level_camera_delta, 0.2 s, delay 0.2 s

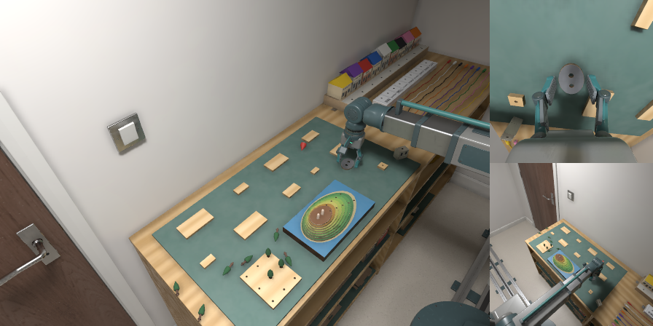R 331 837 893, 0 100 0, -85 0 53, 54. Base. Camera 1696, -5 68 74, 100 7 0

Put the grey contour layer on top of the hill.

R500506500500500500480 B500500500
